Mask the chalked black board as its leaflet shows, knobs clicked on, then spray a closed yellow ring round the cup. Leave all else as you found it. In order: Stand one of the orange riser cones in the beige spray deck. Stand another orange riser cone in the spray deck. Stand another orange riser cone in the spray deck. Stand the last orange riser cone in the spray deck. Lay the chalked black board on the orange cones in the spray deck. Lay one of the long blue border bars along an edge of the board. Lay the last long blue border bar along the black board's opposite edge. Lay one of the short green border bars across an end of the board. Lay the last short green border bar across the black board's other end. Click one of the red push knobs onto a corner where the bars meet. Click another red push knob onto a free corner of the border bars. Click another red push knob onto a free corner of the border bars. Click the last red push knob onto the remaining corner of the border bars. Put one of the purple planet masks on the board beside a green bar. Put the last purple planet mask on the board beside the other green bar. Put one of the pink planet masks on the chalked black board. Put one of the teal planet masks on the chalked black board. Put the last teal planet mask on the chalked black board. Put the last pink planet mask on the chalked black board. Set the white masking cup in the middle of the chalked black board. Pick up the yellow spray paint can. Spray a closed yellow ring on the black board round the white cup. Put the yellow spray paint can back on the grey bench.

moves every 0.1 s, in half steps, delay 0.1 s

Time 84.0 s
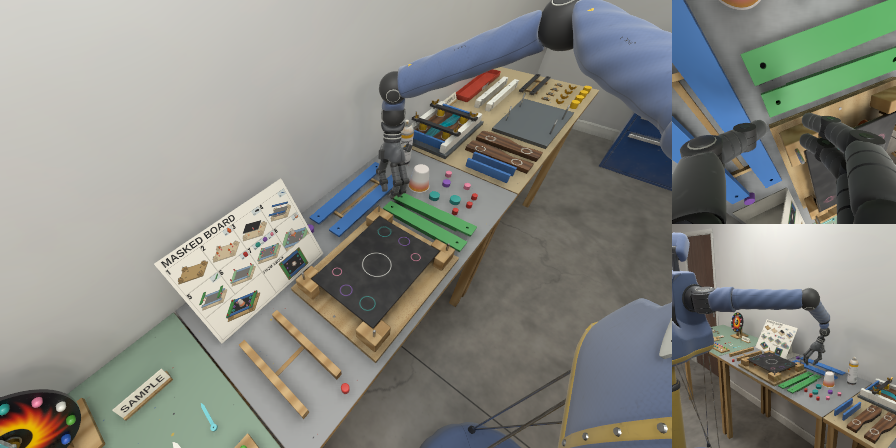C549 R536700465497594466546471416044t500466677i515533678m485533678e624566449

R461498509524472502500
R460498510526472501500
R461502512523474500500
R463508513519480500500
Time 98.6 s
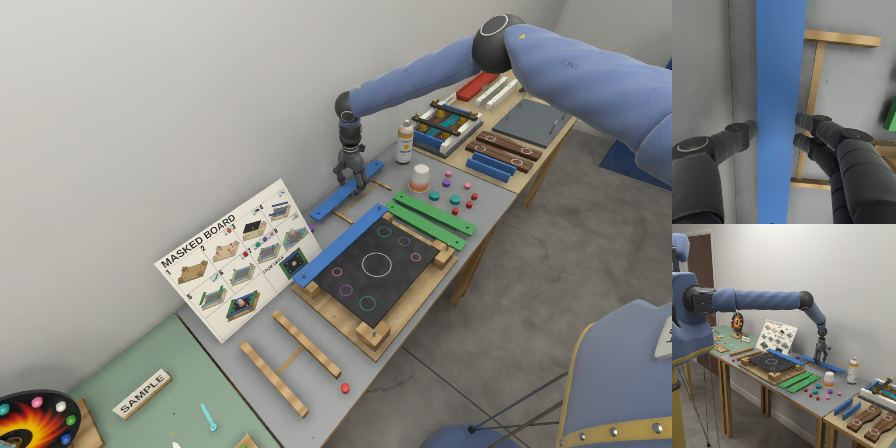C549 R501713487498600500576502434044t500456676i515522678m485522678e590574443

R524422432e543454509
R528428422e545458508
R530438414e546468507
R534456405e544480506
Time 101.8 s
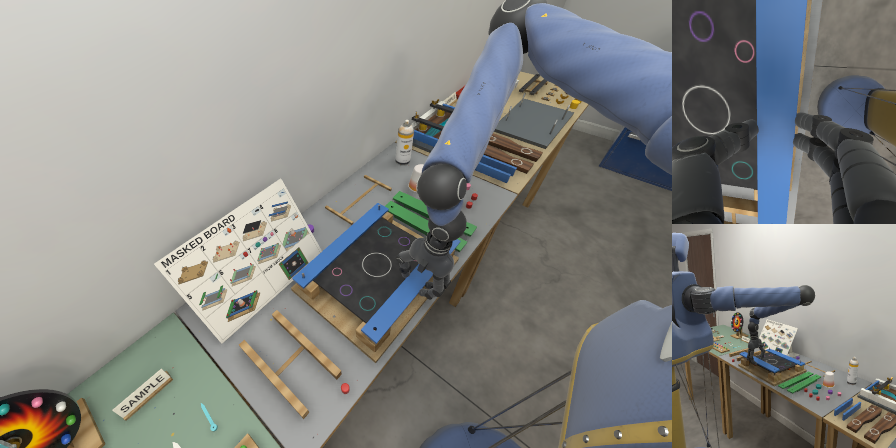C549 R544697365492599506573510432044t500456676i515522678m485522678e595567445

R501518497
R502520496
R501520497
R501520497e507514503
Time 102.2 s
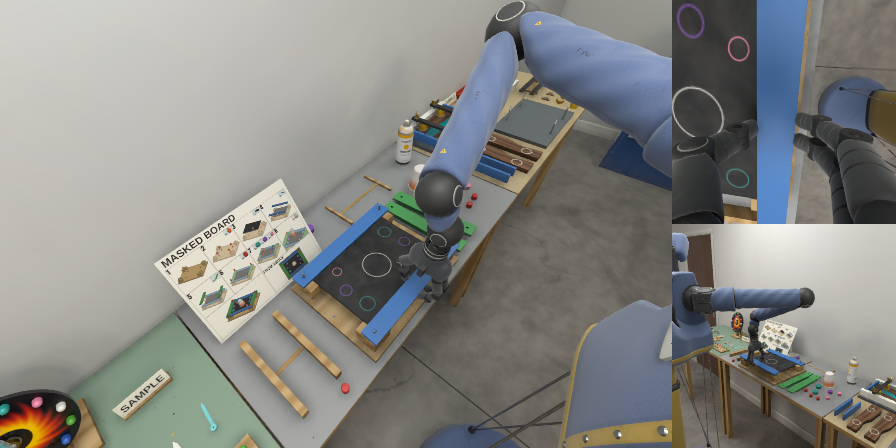C549 R544702365493599507573510432044t500456676i515522678m485522678e595571445

hold
R501500495
hold
hold
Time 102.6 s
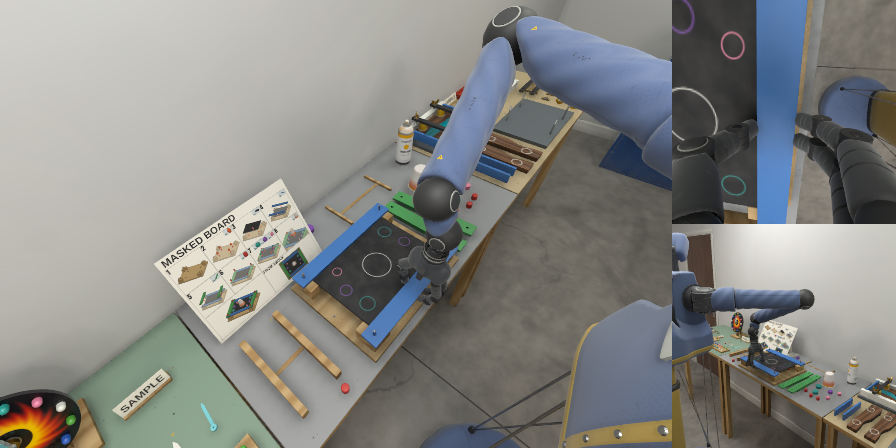C549 R544705365492599507573510432044t500456676i515522678m485522678e594572445

R501498497t500520496i500485495m500486496
Rt500507499i500495499m500495499
Rt500499500i500501500m500501500
Rt500498500i500502500m500502500
Rt500497500i500503500m500503500
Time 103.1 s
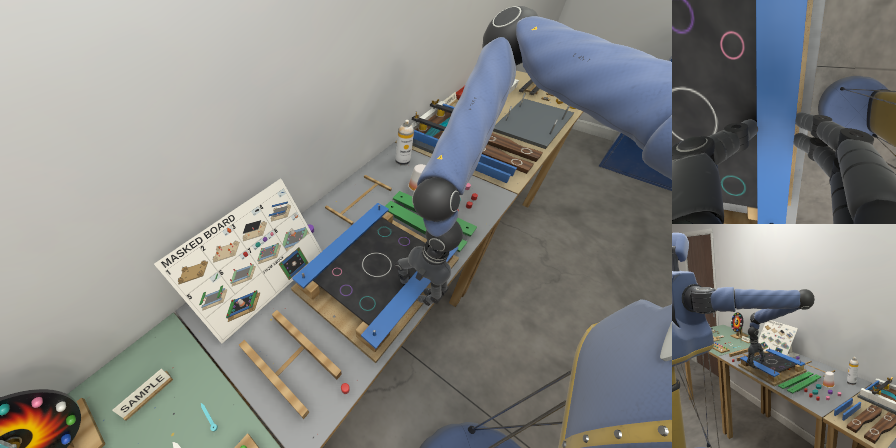C549 R544705365492599507573510432047t500454676i515524679m485524678e594572445

Rt500496500i500504500m500504500
Rt500489500i500520500m500520500
Rt500491500i500521500m500521500
Rt500496500
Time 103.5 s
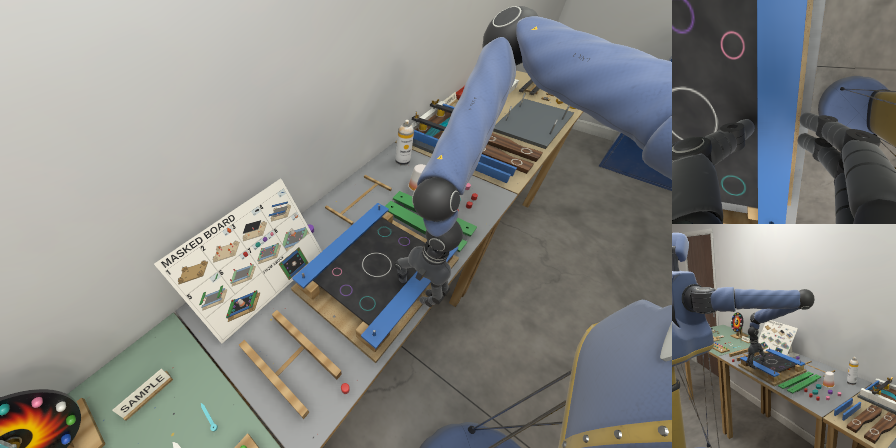C549 R544705365492599507573510432058t500449677i515530679m485530679e594572445

Rt500503500
R501494497t500506500
R501480497t500507500
R502462499
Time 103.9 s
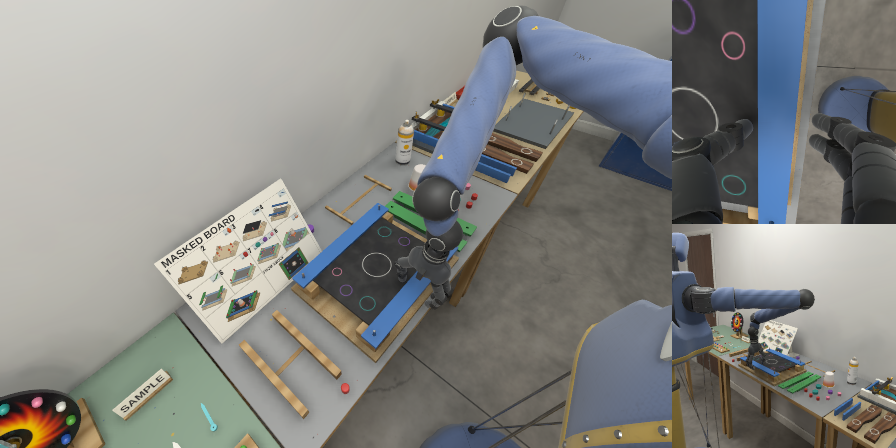C549 R544705365492599507573510432077t500447677i515546678m485546678e594572445

R507448512500502500500
R511444530500508500500
R518462550499520498500e586470516
R523484561497532499500e594486513
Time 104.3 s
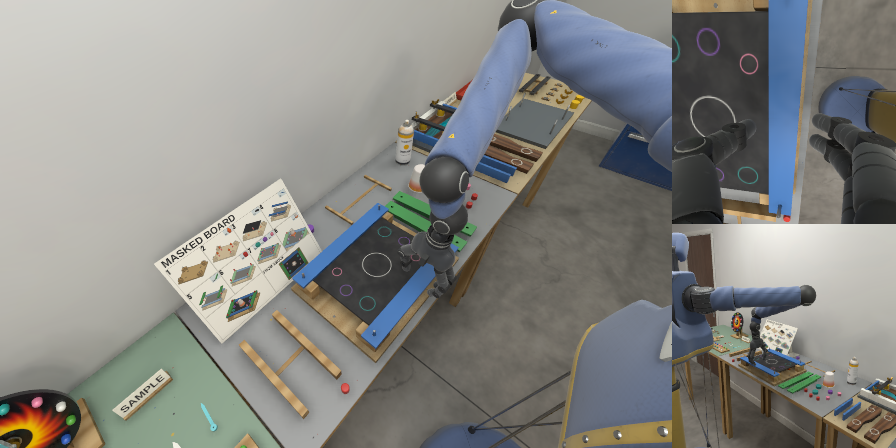C549 R546694370492599507570510429072t500451677i515546678m485546678e602566446

R522496564497536499500e599498513
R523496565497538499500e597502509
R523496565497538499500e591504504
R524498563497538499500e587504501
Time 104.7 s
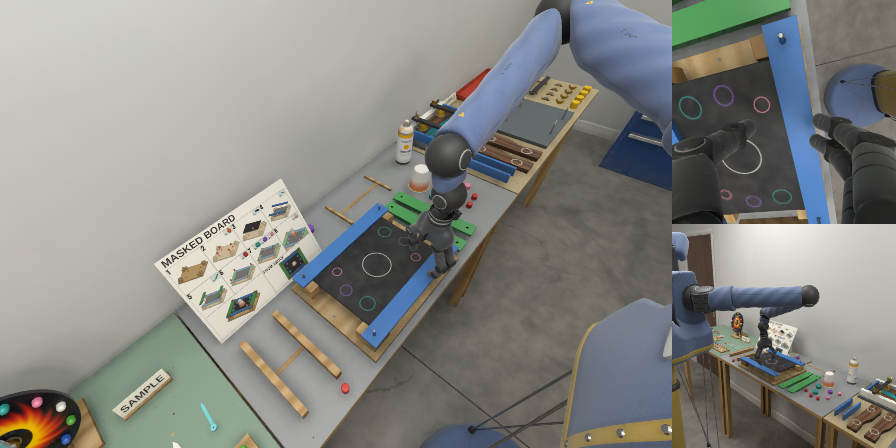C549 R551694385495600505548507412072t500451677i515546678m485546678e621563449

R524498563498538501500
R522496564500538500500
R524500563499536498500
R522496564497536499500
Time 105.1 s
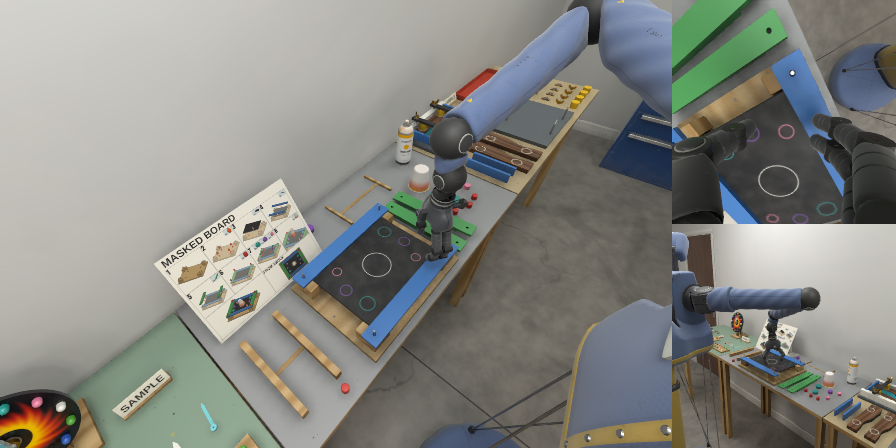C549 R556694398496600505524506403072t500451677i515546678m485546678e639564449

R525496564497538499500
R525496564497538499500e562502491
R522496564500538500500
R522496564500538500500
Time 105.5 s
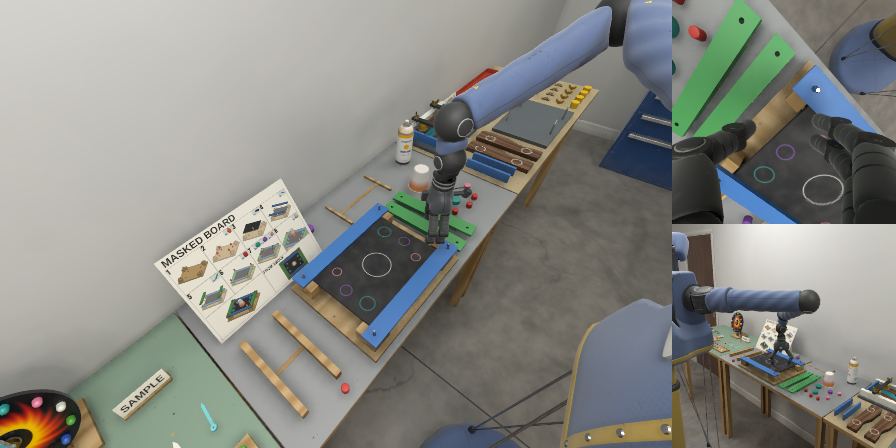C549 R561694412498600502496502400072t500451677i515546678m485546678e653566447

R524498563497538499500
R525498564497538499500
R525498564499536498500
R524502567499536498500
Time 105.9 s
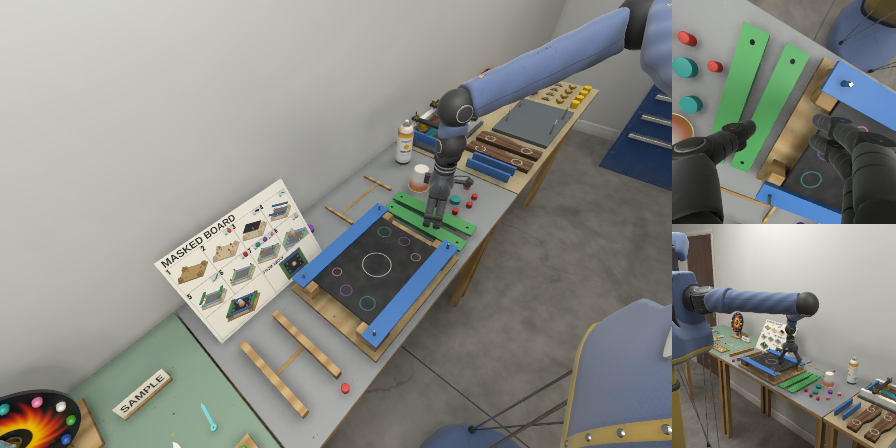C549 R566694427499600501467500405072t500451677i515546678m485546678e664567445

R526512573498538501500e532504490
R529524578498536501500e530506491
R527536572500526500500
R526546562500518500500
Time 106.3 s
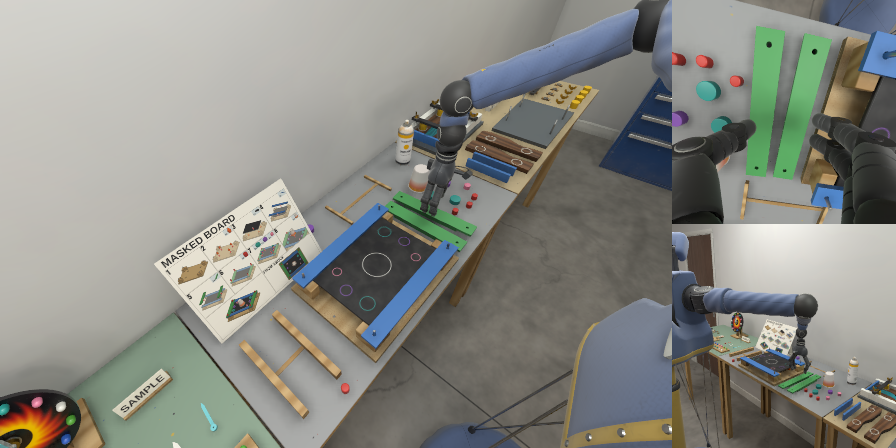C549 R572698446499600498441498420072t500451677i515546678m485546678e670568443

R515540545
R511532526502502499500e499520503
R504514511
R503502501
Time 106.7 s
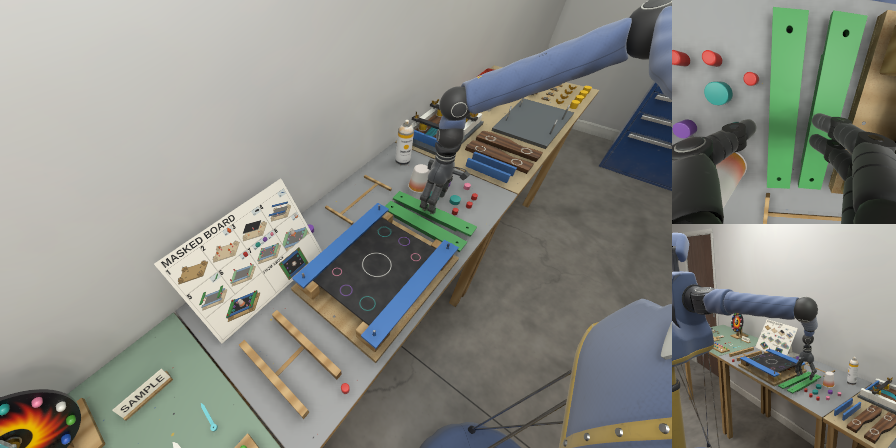C549 R576707455499600498436498423072t500451677i515546678m485546678e671572443

hold
hold
R501516497501502502500t500504500i500496500m500496500
R500536496502502503500t500505500i500495500m500495500
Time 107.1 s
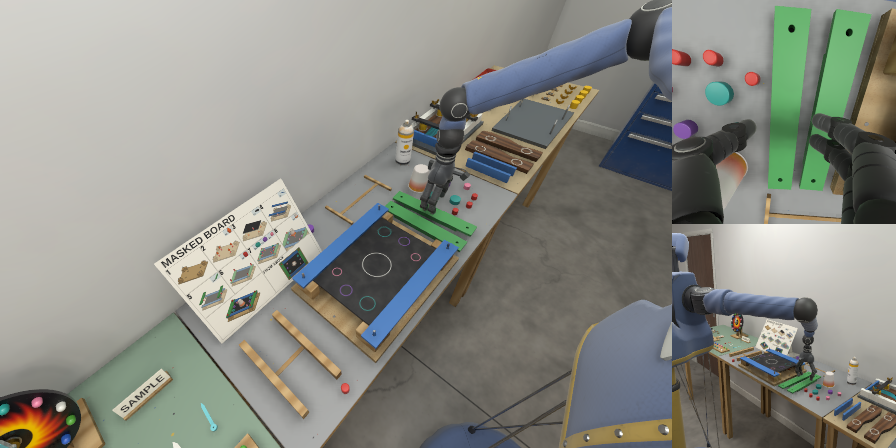C549 R576707455499600498436498423072t500451677i515546678m485546678e671573443

R500542496t500505500i500495500m500495500
R501536497t500505500i500496500m500495500
R508520505t500508499i500493499m500494499
R513506511t500502500i500498500m500498500
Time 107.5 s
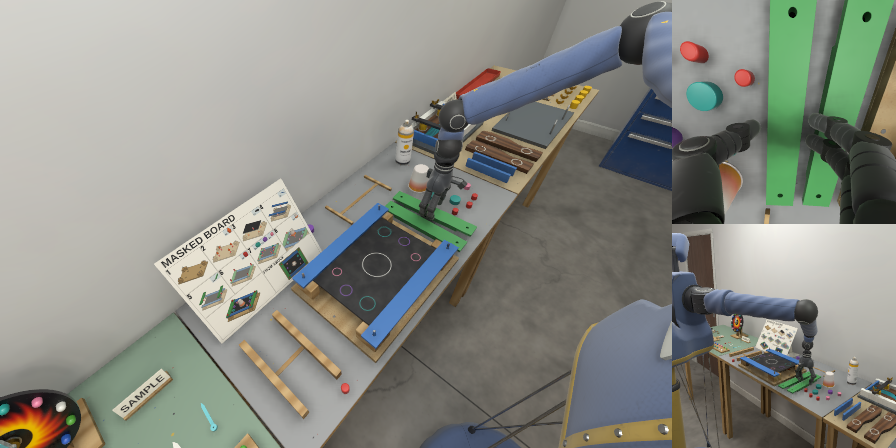C549 R575716455498600499435498424062t500457677i515542679m485541678e669575444

R514498512
R511498510i500501500
R505502504
R498508497
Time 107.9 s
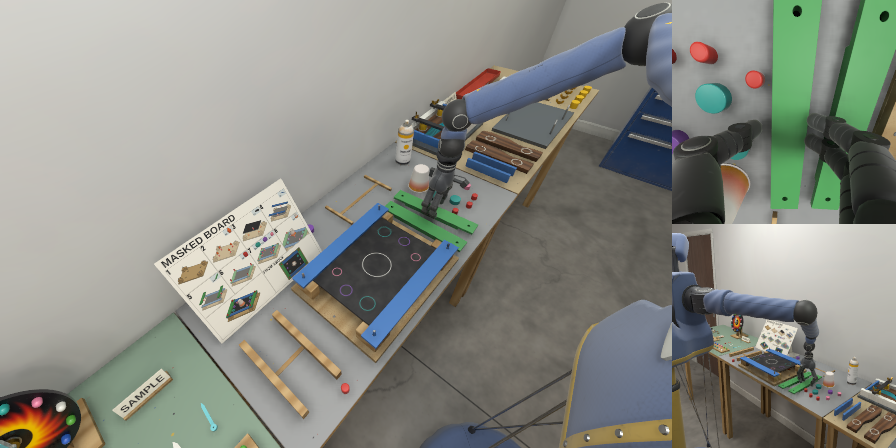C549 R578717458498600499435498424058t500459677i515540678m485540678e671576443

R498510492
R499508494
hold
hold
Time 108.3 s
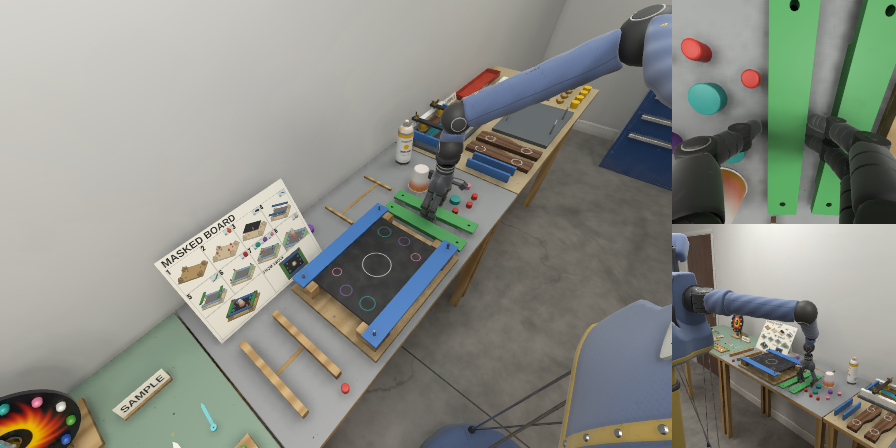C549 R577720457498600499435498424058t500459677i515540678m485540678e670576443

hold
Rt500505500i500495500m500495500
hold
Rt500505500i500495500m500499500
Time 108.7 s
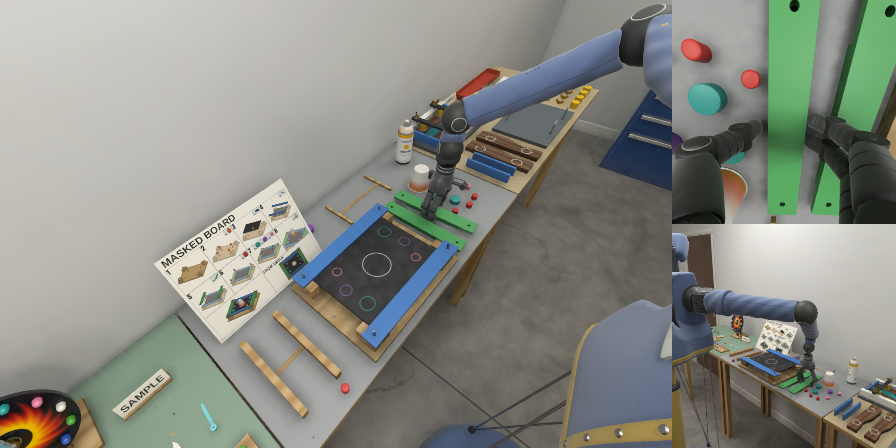C549 R578719457498600499435498424054t500461677i515538678m485538678e670576443

R501498497t500505500i500495500
Rt500505500i500495500
Rt500501500i500499500m500498500
Rt500509497i500493498m500491498
Rt500518494i500485496m500484496
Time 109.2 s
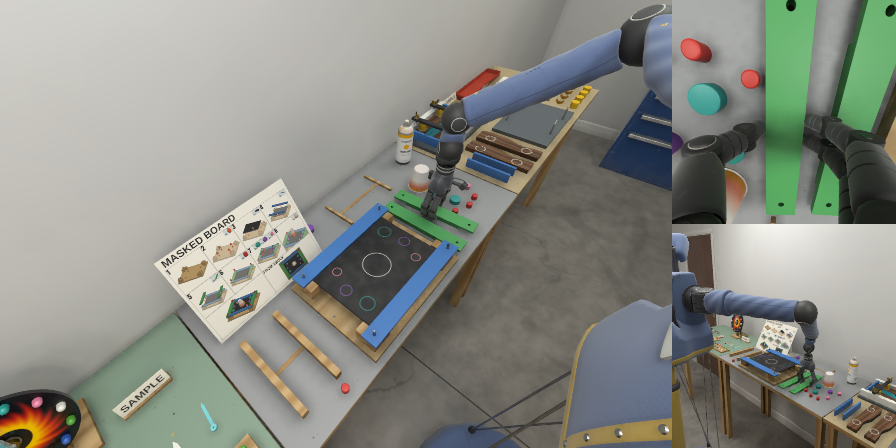C549 R578720457498600499435498424048t500465677i515535678m485537678e670576443

Rt500524492i500480495m500481495
hold
R500484496t500524492i500480495m500481496
R499464494
R488442484
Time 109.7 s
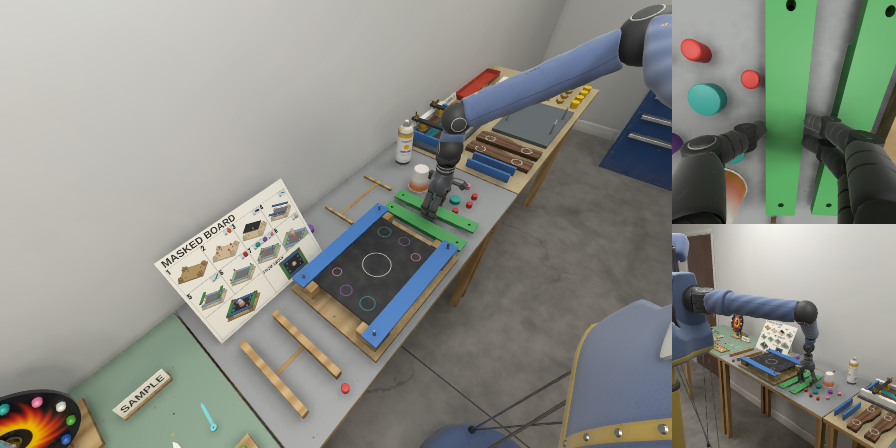C549 R578719457498600499435498424044t500467676i515533678m485534678e670576443

R474426469
R459420455e484480505
R449418442e472476508
R440426436e458476511
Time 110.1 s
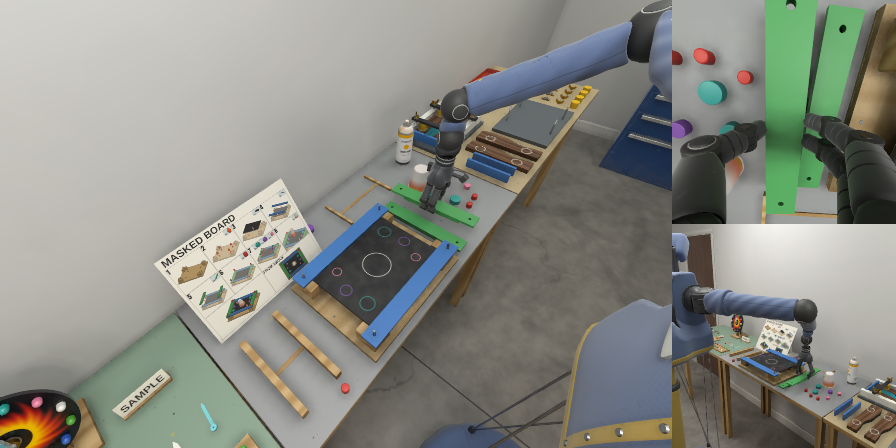C549 R573705452497600499436498424044t500467676i515533678m485534678e671573443

R436440429e450482514
R432454422e437486515
R429470417500502500500e420488515
R425482414e412486516
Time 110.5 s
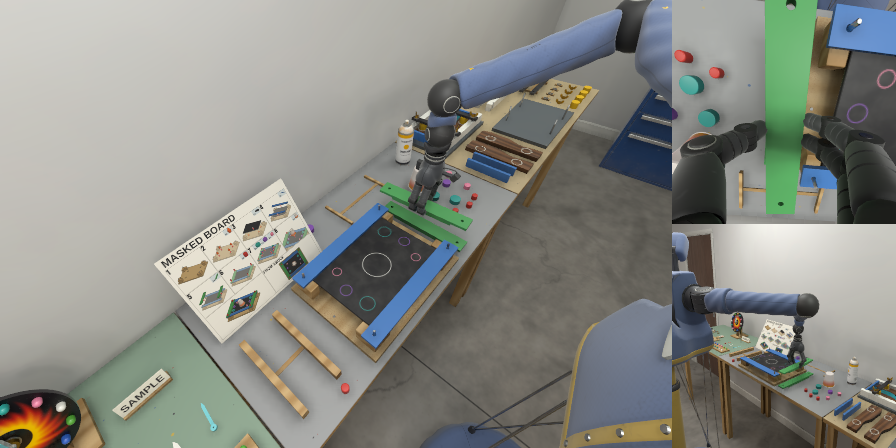C549 R559693437498600499435498424044t500467676i515533678m485534678e660569446

R424492413e405494513
R425496414e403496510
R427498413e401496506
R425494414498502501500
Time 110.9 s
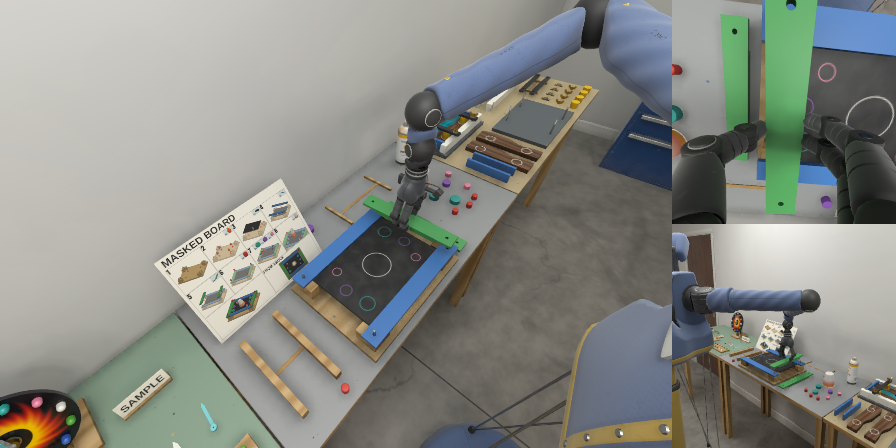C549 R542691419498600500435499424044t500467676i515533678m485534678e638566449

R425496414
R425494414e394502491
R427496413500502500500e395502489
R427496413e391502482
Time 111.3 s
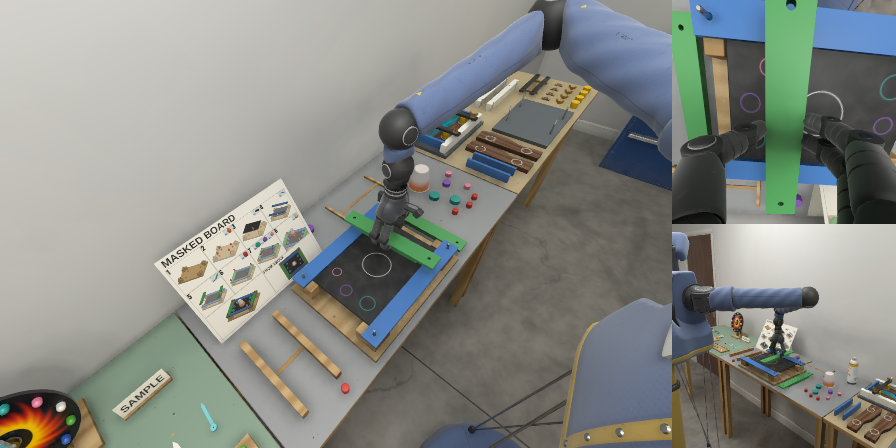C549 R526691401498600499434499425044t500467676i515533678m485534678e614566448

R428496415e396502479
R426494416e397506473
R425494414498502501500e400508469
R427496413e398506463
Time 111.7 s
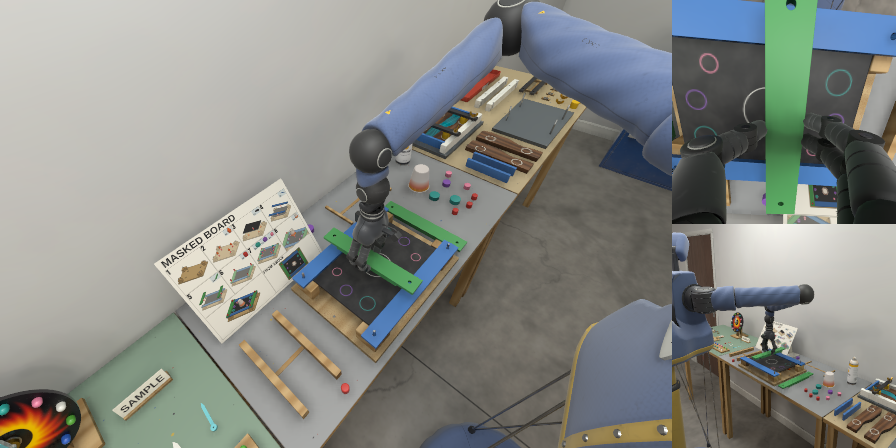C549 R512691385499600500433499426044t500467676i515533678m485534678e589566443

R427496413e401508459
R432500418e411510460
R438506428e420512460
R453514445
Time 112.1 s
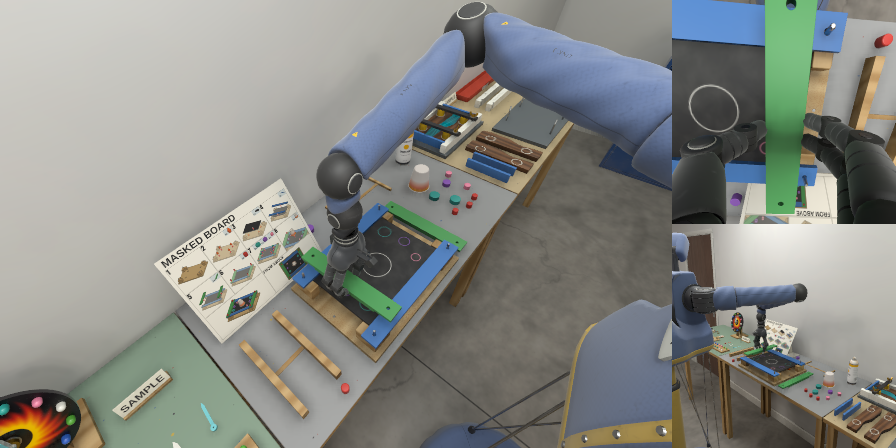C549 R494691365499600499433499426044t500467676i515533678m485534678e566567434

R470522462
R485516479
hold
hold
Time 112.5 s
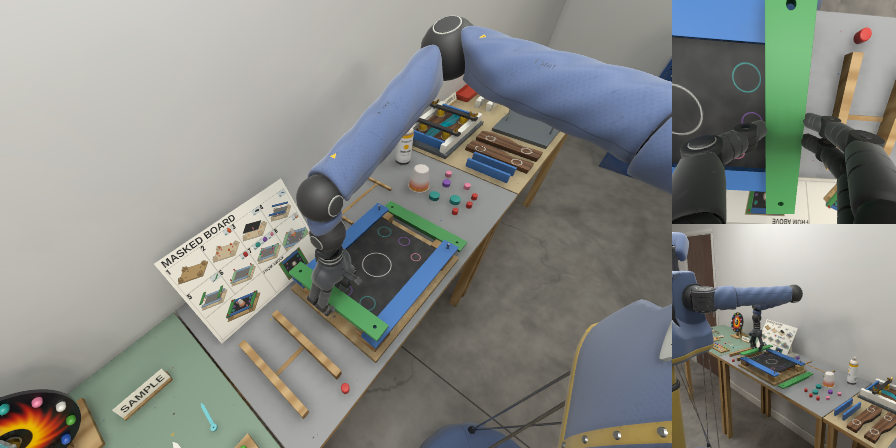C549 R486696356499600499433499426044t500467676i515533678m485534678e555570428

hold
R500496496
hold
hold
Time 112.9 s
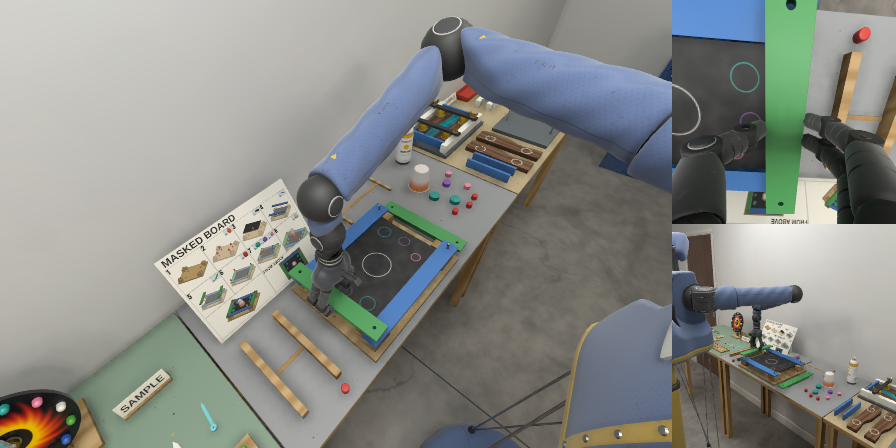C549 R486696356499600499433498426044t500467676i515533678m485534678e555571428

R501498497500502500500
hold
hold
R501496497
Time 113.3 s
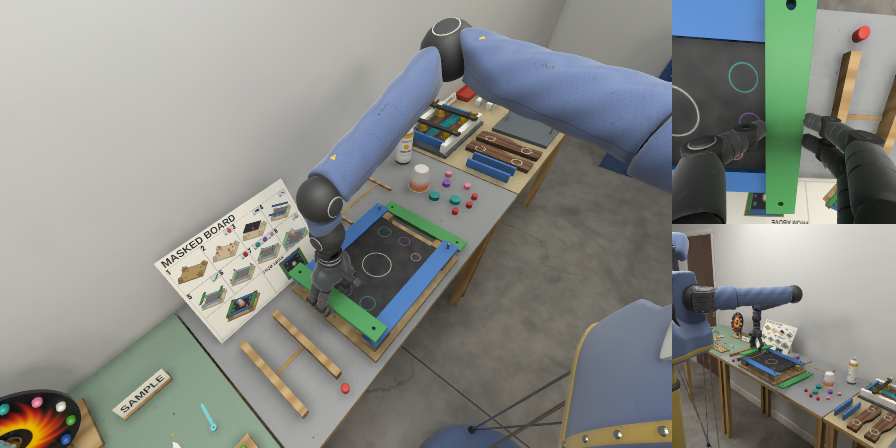C549 R486696356499600499432498427044t500467676i515533678m485534678e555571428

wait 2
R504500500501502502500
R507506500
R507514500503502501500
R503518498
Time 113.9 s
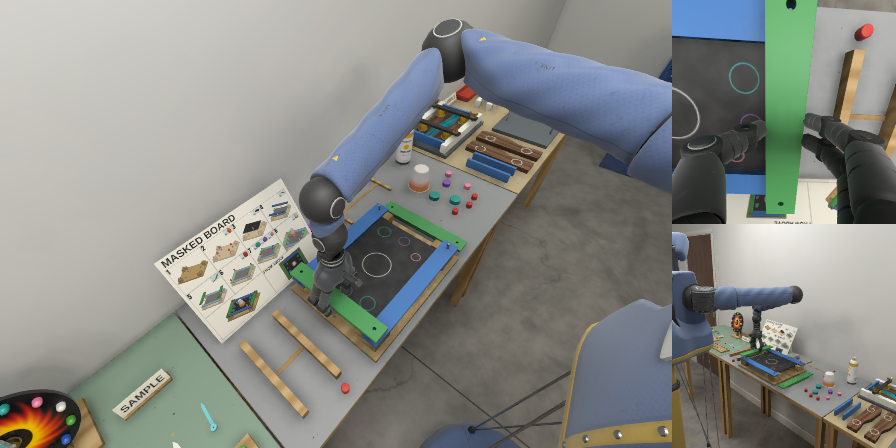C549 R486698357498600499431498427044t500467676i515533678m485534678e556572428

R501522497
R501522497
R501512497
hold
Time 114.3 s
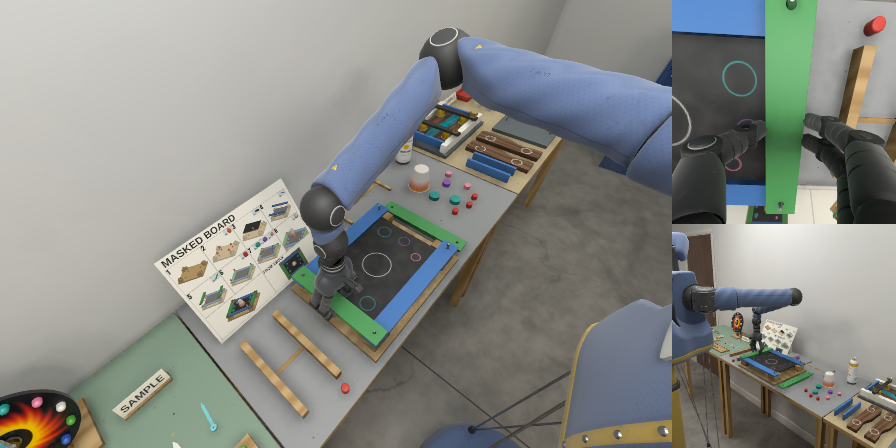C549 R486703357498600500431499428044t500467676i515533678m485534678e555575428

hold
hold
R501498497t500518495i500485496m500486496
Rt500506499i500495499m500495499
Rt500499500i500501500m500501500
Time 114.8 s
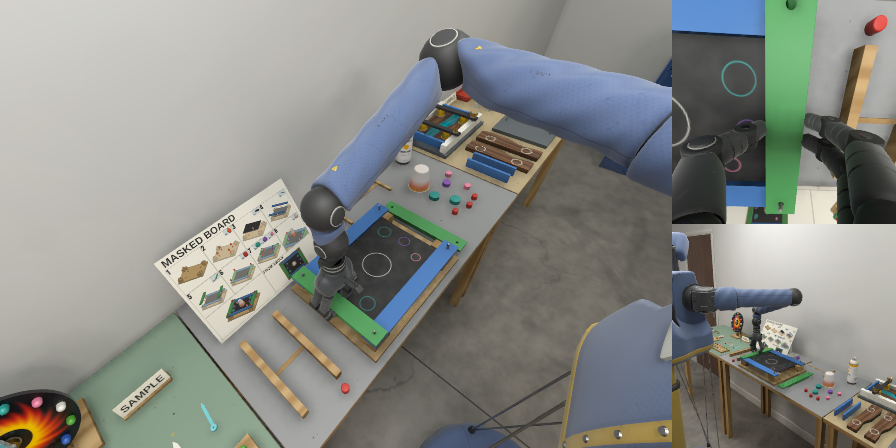C549 R486703357498600500431499428044t500467676i515533678m485534678e555576428

Rt500498500i500502500m500502500
Rt500497500i500503500m500503500
Rt500497500i500504500m500504500
Rt500495500i500504500m500504500
hold
